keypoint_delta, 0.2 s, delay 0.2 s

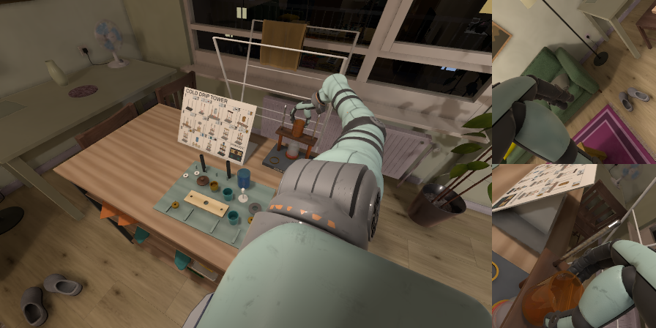R 226 486 712, 0 100 -1, -74 1 68, 43, tips 14 10 105, 20 66 105, 6 65 105. L -562 171 -152, 0 100 0, 89 0 -45, 81, tips 13 10 103, 18 -89 104, 3 -90 105. Base. Head -63 46. Camera 698, 0 72 69, 100 0 0

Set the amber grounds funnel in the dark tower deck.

R500508501489501509511500489t501512499i499495500m500494499 L500500500 B500500500 E501500
